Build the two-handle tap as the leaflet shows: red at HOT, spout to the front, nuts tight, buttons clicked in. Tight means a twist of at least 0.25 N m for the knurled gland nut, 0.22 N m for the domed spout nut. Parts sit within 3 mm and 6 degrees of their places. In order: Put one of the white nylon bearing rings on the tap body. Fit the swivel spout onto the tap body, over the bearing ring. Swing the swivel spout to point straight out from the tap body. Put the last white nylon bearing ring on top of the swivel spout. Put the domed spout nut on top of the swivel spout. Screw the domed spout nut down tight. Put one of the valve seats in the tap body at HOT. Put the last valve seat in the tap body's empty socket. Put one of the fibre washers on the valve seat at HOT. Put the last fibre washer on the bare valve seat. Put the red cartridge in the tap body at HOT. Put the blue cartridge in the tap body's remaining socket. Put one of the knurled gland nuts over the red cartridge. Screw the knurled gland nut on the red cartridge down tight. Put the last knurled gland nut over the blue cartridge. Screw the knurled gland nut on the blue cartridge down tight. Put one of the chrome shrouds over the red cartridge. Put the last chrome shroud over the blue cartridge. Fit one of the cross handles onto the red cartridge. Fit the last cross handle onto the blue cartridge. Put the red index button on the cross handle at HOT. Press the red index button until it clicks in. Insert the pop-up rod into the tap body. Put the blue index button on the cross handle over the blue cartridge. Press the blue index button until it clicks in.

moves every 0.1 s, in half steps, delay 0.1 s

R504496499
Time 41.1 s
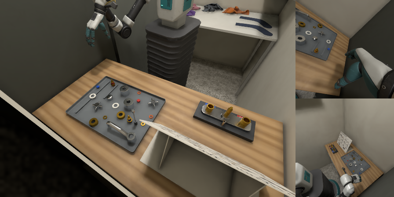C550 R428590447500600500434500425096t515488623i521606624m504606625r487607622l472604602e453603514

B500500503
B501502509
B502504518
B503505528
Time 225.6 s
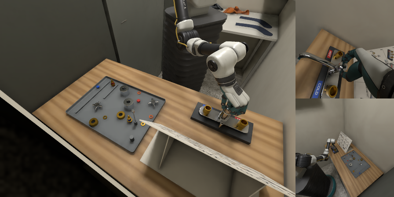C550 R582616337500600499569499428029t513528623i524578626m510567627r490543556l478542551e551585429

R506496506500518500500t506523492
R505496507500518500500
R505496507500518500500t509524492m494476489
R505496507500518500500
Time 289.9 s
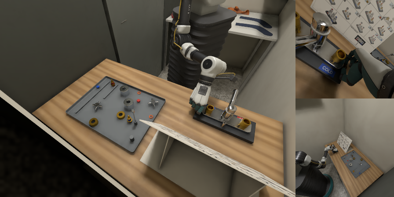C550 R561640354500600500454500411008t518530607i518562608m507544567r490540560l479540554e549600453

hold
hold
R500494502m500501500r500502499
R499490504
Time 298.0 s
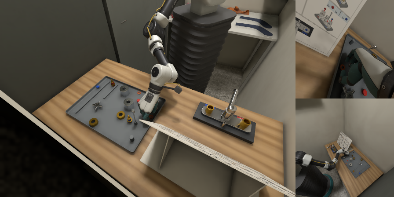C550 R499643346500600500438500421018t517523607i517570608m507543574r490540566l479539560e510582447

hold
hold
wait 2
Rt501506500i501495500
hold
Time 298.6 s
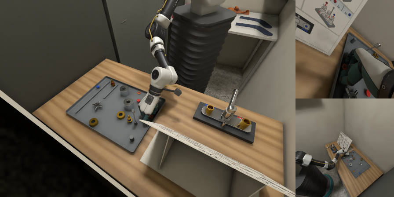C550 R499644346500600500438500421018t517523607i517570608m507543574r490540566l479539560e511582447

Ri501495500
Rt500502499i500495500
Ri500495500
Rt500501500i500495500
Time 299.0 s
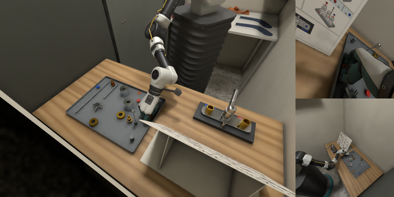C550 R499644346500600500438500421009t518529607i518563608m507543574r490540566l479539560e511582447

Rt500503500i501495500
Rt500499500i500499500
R502498502t500502498i500497498m500500499r500500499l500500499
Rt500504497m500500497r500500497l500500497
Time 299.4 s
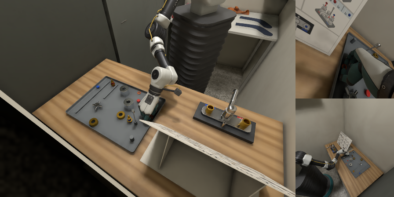C550 R499644346500600500438500421008t517529607i518560609m507543574r490540566l479539560e511582447

R502498502t501505498i501496498
Ri501495498m500500497r500500497
Rm500500497r500500497l501501498
Rm500500497l501501498
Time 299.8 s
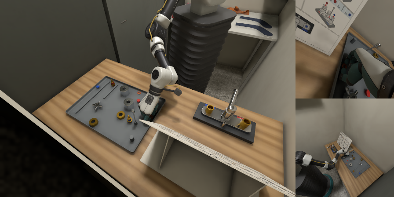C550 R499644346500600500438500421007t518530607i518561608m507543570r490540562l479539557e511582447

Rt499503498m500500497r500500497l500501498
hold
Rm500500497r500501498l500500498
hold
R502486502
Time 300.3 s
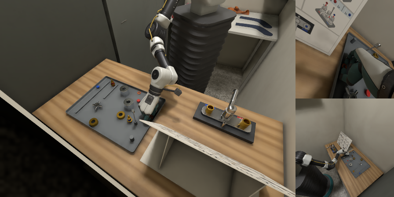C550 R499644346500600500438500421007t518530607i518562608m507543567r490540559l479541554e511582447

R502468502m500501499r499501499l500501499
R500442500498500500500
R500426502
R502416502
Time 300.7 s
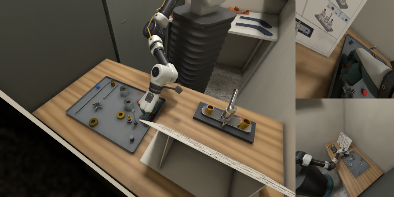C550 R499639346500600500438500421007t518531607i518562609m507544565r490542558l478541552e507580447

R504414501
R512412499
R528414496502498500500
R551422491502496500500
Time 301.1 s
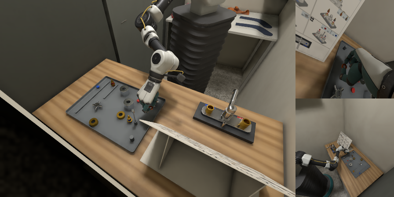C550 R500622346500600499438499421007t518531607i518562609m507544564r490542558l478541552e497569446

R579438487500494500500
R599462483500492500500
R612482480500490500500
R618494479500490500500
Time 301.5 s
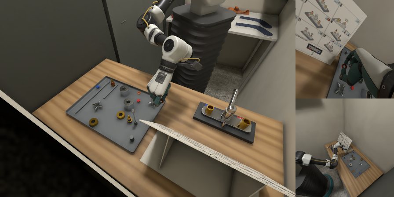C550 R516610343500600499442500419007t518531607i518562609m507544564r490542558l478541552e509577440

R620496478500490500500
R621498480500490500500
R619498481500490500500
R619498481500490500500
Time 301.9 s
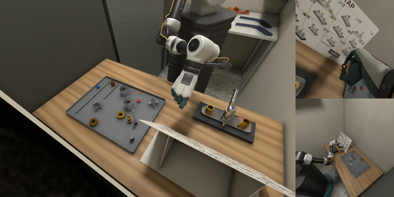C550 R537609339500600500447500415007t518531607i518562609m507544564r490542558l478541552e530586435

R619496481500490500500
R619496481498490500500
R619496481498490500500
R617498481498490500500
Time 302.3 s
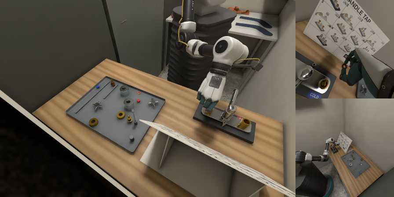C550 R564609334500600500454500411007t518531607i518562609m507544564r490542558l478541552e560588430

R617496481500490500500
R617502483500490500500
R615508481498490500500
R601530484498492500500
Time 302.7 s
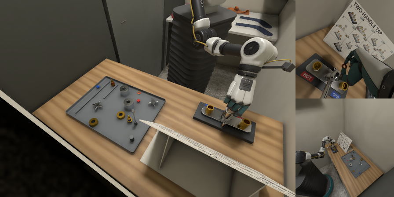C550 R585610330500600500460500408007t518531607i518562609m507544564r490542558l478541552e575584428

R578558489500494500500
R544568497
R518556500
R504532501498500498500
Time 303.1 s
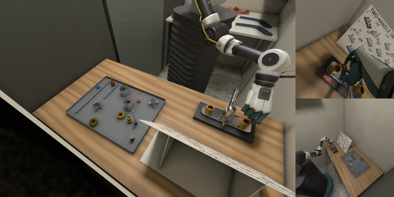C550 R602621327499600500464500407007t518531607i518562609m507544564r490542558l478541552e585579427

R500518502
R501508504
hold
hold
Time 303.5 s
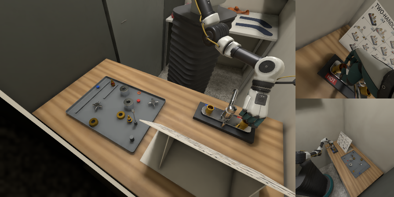C550 R602626327500600500464500407007t518531607i518562609m507544564r490542558l478541552e585579427

hold
R498496502
hold
hold
hold
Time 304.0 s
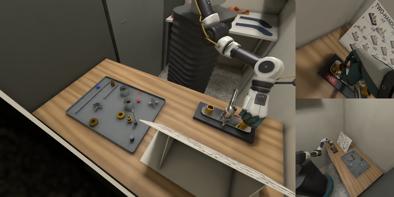C550 R602626327500600500464500407007t518531607i518562609m507544564r490542558l478541552e585579427

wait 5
R501494504
hold
R501496504
hold
hold
R500498502
R500502502
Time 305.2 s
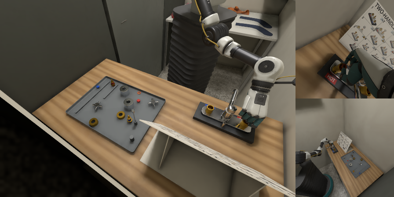C550 R602625328500600500464500407007t518531607i518562609m507544564r490542558l478541552e585579427

R498504502500498500500
R499506504
R499506504
R501506504
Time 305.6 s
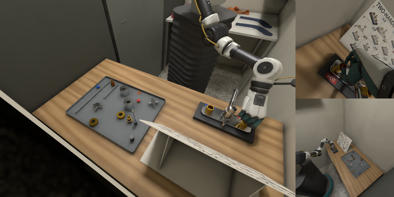C550 R602627328500600500465500406007t518531607i518562609m507544564r490542558l478541552e585579427

R500504502
hold
hold
Rt500502499i501495498
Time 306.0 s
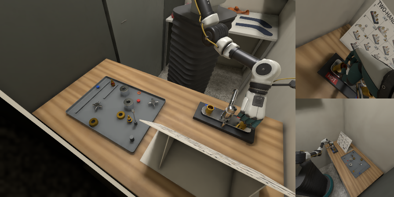C550 R602628328500600500465500406007t518531607i518562609m507544564r490542558l478541552e584579428

Rt500501499i500498499
Rt500499500i500501500
Rt500496500i500504500
R501496504t499494500i499506500
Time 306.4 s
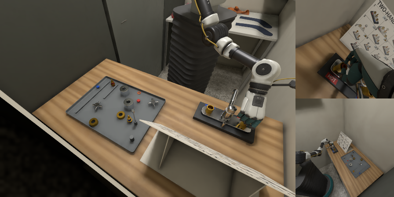C550 R602628328500600500465500406008t518530607i518562608m507544564r490542558l478541552e584579427

Ri498509500m500499504r500500502l500499502
Ri499508500m500500506l500498505
Ri500503500m500499507r500499506
Ri500499500m500500506l500500503
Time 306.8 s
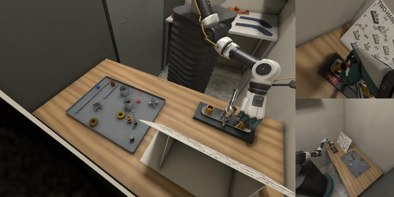C550 R602628328500600500465500406018t517524607i517571608m507544569r490542560l478540556e584580428

Rr500499505l501500502
R500494502t500501499r500500502
R500484502r500500502
R500474502l500500501
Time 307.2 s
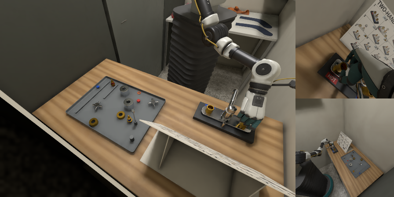C550 R602628328500600500465500406017t517524607i517569608m507543574r490540565l479540558e584580428

R500472502
R501476504
R501482504
R503488503
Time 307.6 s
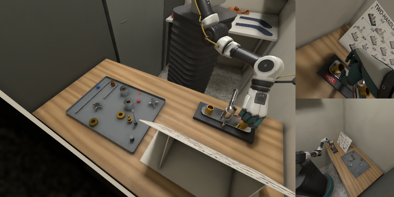C550 R602624328500600500465500406016t517525606i517569608m507543574r490541566l478540559e584579428

hold
hold
R500496502
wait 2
R497478505500498500500t500498500i500501499
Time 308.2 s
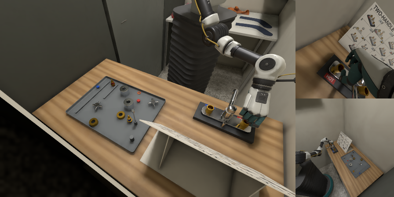C550 R602623328500600500465500406016t517525606i517569608m507543574r490541566l478540559e585579427

R493458506500496500500
R480442511500484500500i500501500
R467442517500474500500
R455454520500466500500
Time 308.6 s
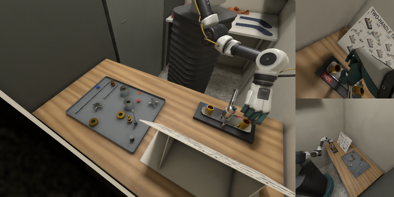C550 R600617328500600500469500405018t517524606i517570607m507543574r490541566l478540559e583580428

R451472521500464500500
R450486523502462500500
R452494523502462500500
R452496523500460500500
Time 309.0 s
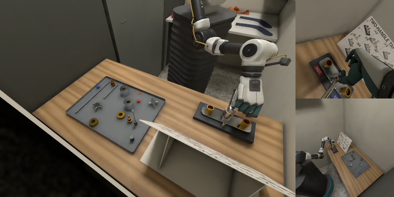C550 R589611333500600500497500400018t517523606i517570608m507543574r490541566l478540559e568588431

R452496523500462500500
R450496523500462500500
R450496523500462500500
R452496523500460498500
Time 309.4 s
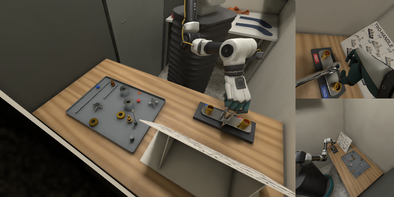C550 R579611337500600500524500403018t517523606i517570608m507543574r490541566l478540559e550590433

R452496523500462498500
R452496523500462500500
R452496523500462500500
R452496523502462500500
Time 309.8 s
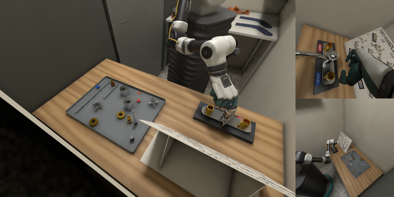C550 R570611340500600500546500411018t517523606i517570608m507543574r490541566l478540559e536587434

R452498523502462500500
R452504523500460498500
R454514522500462498500
R456532522500466500500
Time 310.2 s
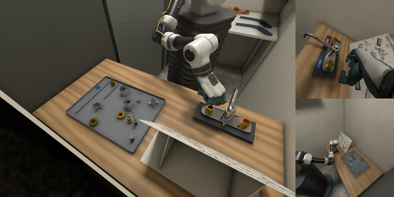C550 R559612345500600500571500430018t517523606i517570608m507543574r490541566l478540559e514578436

R463548518502470500500
R478550511502480500500
R491542506500490500500
R498522502
